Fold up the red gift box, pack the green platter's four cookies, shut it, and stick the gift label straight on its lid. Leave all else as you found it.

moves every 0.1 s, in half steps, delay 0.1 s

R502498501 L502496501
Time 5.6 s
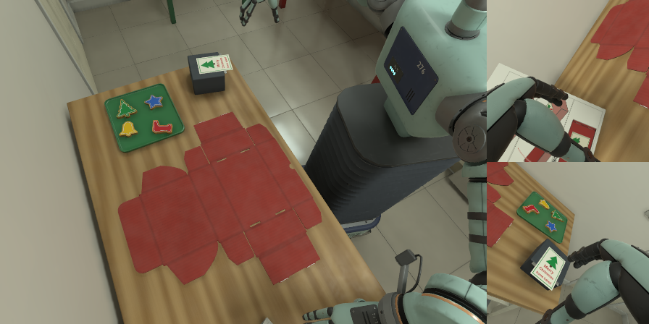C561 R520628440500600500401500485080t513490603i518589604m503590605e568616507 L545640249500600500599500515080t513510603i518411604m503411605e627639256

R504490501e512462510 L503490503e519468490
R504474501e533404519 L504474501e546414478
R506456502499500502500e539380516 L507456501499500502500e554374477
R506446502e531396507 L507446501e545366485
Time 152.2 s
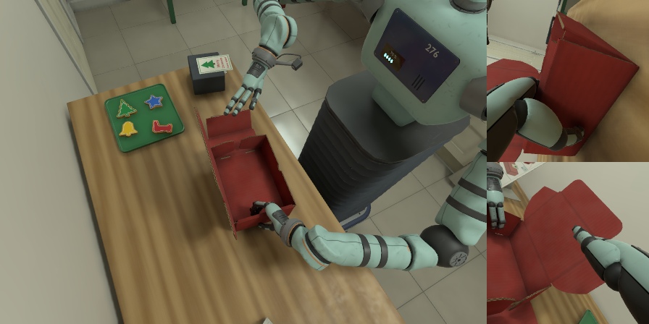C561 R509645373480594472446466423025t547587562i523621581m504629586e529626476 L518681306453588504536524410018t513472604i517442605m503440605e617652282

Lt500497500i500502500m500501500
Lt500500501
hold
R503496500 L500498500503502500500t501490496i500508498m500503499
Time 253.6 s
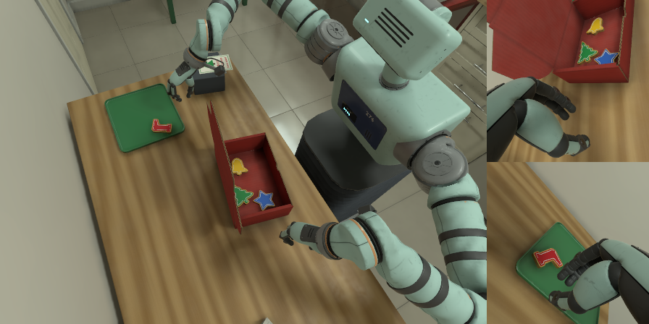C561 R462663397499600500409499459017t513524604i517553606m504554605e515612475 L539656285515599493589483458032t513484604i518438606m504439606e614634246

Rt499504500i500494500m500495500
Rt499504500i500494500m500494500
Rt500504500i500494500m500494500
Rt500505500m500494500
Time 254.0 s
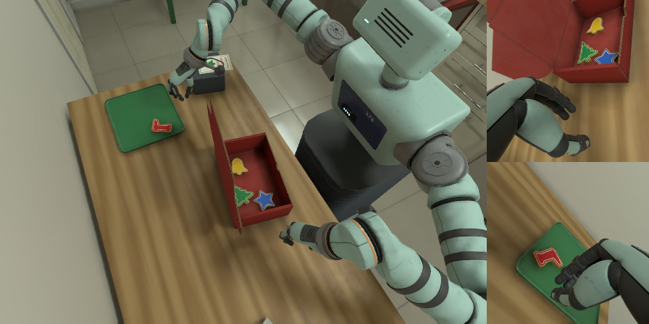C561 R462663397499600500409499459004t513529605i518545606m504547606e515612475 L539656285515599493589483458032t513484604i518438606m504439606e614634246

R497498497500502500500t500498500i500504500m500504500
R484500487500510500500t500491500i500512500m500512500
R469502478500516500500t500486500i501519501m500514500
R456504469500522500500t500483500i500520499m500516500
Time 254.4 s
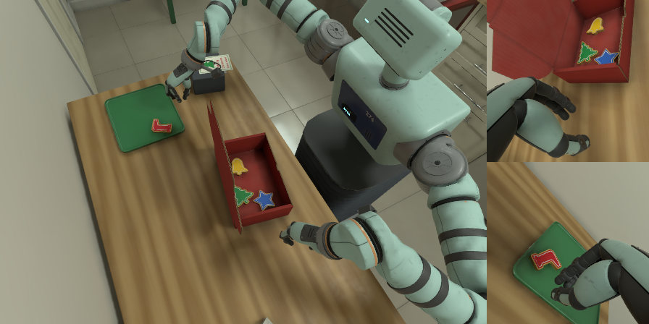C561 R460664395500600500407500464010t513527605i517548607m504552606e514612473 L539656285515599493589483458032t513484604i518438606m504439606e614634246

R448506466500528500500t500481500i500522499m500518500
R448508466500528500500t500481500i500520499m500520500
R454514468499526502500t500483500i500517500m500518500
R463526475500520503500
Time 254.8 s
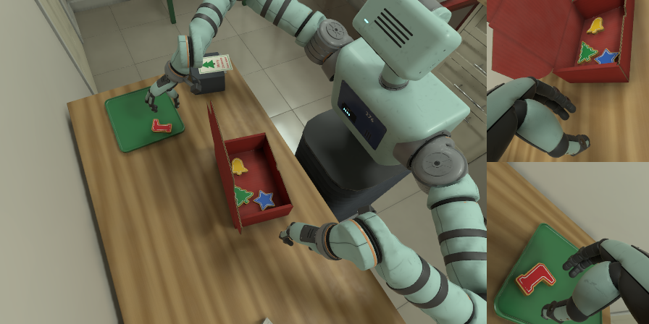C561 R448666388501600500402501483056t513505605i518574606m503573606e506612461 L539656285515599493589483458032t513484604i518438606m504439606e614634246

R474536484500514503500m500506499
R486538491500508500500
R494532498
R500518500
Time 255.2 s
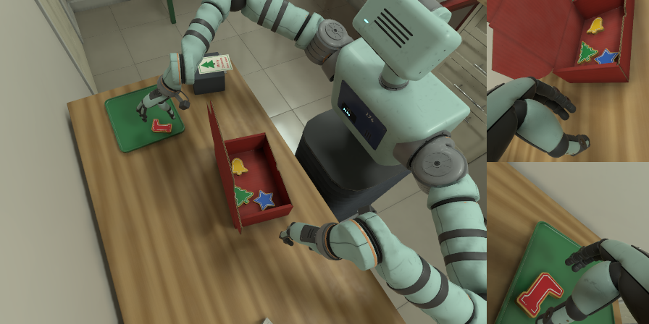C561 R443674384501600500400501492072t513497605i518581606m503582605e501616452 L539656285515599493589483458032t513484604i518438606m504439606e614634246

hold
hold
R503498503
R503508503499500502500
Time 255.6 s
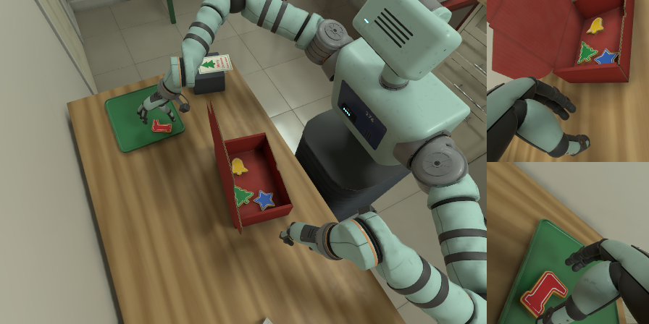C561 R443676384500600500400500492072t513497605i518581606m503582605e500617452 L539656285515599493589483458032t513484604i518438606m504439606e614634246

R502520501
R502524501e495506491
R503522500
R503520500
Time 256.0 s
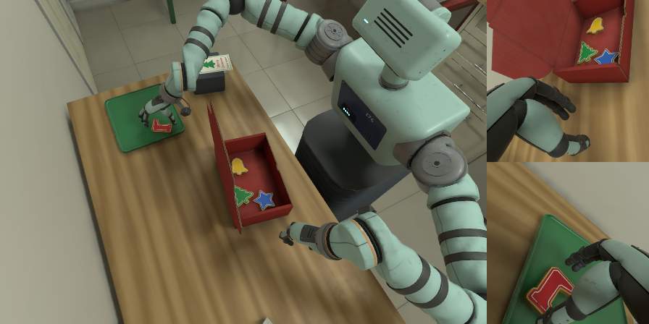C561 R443681384500600500400500492072t513497605i518581606m503582605e500618452 L539656285515599493589483458032t513484604i518438606m504439606e614634246

R503518500
R502508501
hold
hold
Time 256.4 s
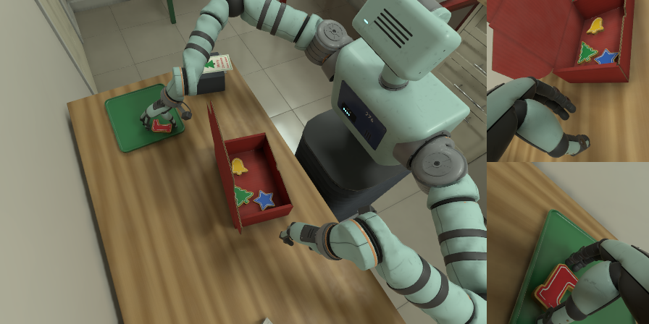C561 R443684384500600500400500492072t513497605i518581606m503582605e499619451 L539656285515599493589483458032t513484604i518438606m504439606e614634246

Rt500504500i500497500m500494501
hold
Rm500495500
Rt500503500i500498500m500495500
Rt500503500i500498500m500495500
Ri500498499m500495500
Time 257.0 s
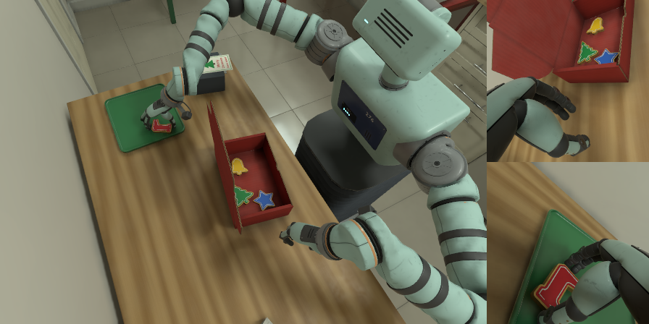C561 R443684384500600500400500492063t513501605i518578606m504577605e499619451 L539656285515599493589483458032t513484604i518438606m504439606e614634246

Rt500503499i500498499m500495500
Rt500498500i500497500m500499500
Ri500495500
Ri500494500m500501500
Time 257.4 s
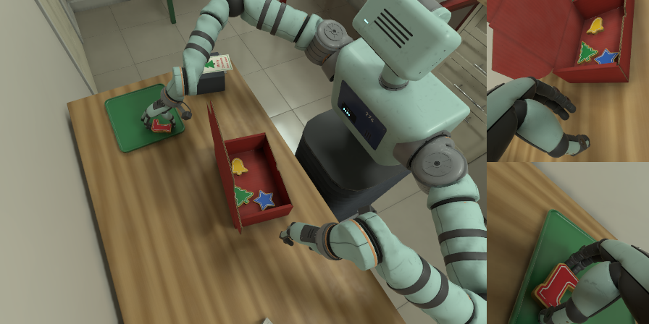C561 R443684384500600500400500492061t513501604i518575605m504574605e499619451 L539656285515599493589483458032t513484604i518438606m504439606e614634246

Rt500501500i500501500m500499500
Rt500507500i500500501m500498500
Rt501511500i500497500m500497500
Rt501512500i500492500m500496500
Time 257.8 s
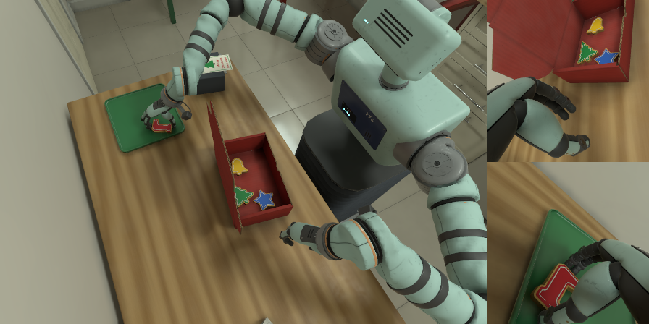C561 R443684384500600500400500492060t513502605i518575606m504574605e499619451 L539656285515599493589483458032t513484604i518438606m504439606e614634246

Rt500509501m500495500
Rt500510500i500491500m500494500
hold
hold
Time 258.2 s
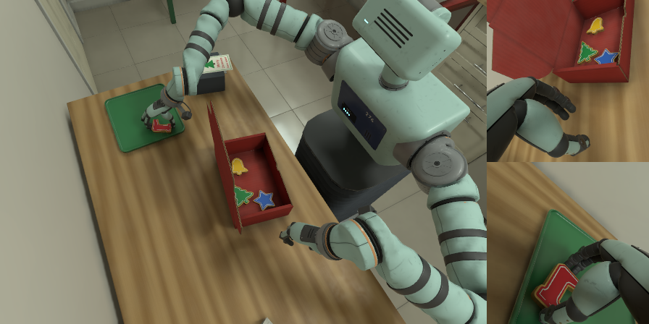C561 R443684384500600500400500492057t513503605i518573606m504573605e499619451 L539656285515599493589483458032t513484604i518438606m504439606e614634246

Rt501511500
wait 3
R502486501
R503470503
R504450501
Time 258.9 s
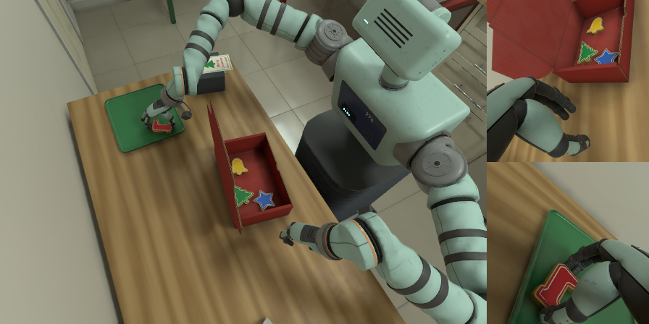C561 R443683384500600500400500492057t513503605i518573606m504573605e500619451 L539656285515599493589483458032t513484604i518438606m504439606e614634246

R507438503500498500500
R520434514500492500500
R537438525500486500500
R557452541500478500500
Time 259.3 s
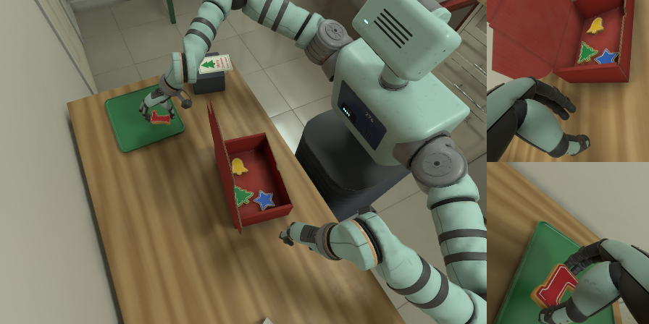C561 R445671385500600500401500489057t513503605i518573606m504573605e502614455 L539656285515599493589483458032t513484604i518438606m504439606e614634246

R575468553500470500500
R587476558500464500500
R591482556501462498500
R596484537501460498500
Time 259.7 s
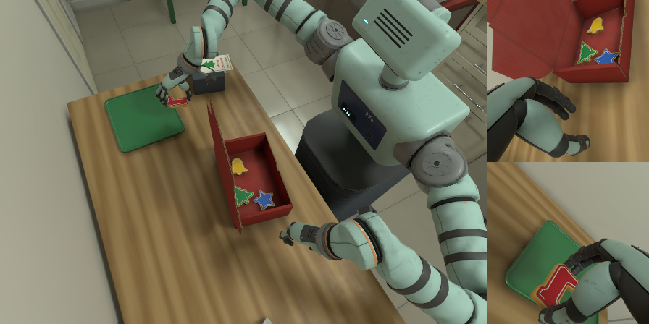C561 R460664395499600499405499469057t513503605i518573606m504573605e513612472 L539656285515599493589483458032t513484604i518438606m504439606e614634246

R602486513501458498500
R601488484500460497500
R595490459500464497500
R589492441501466498500
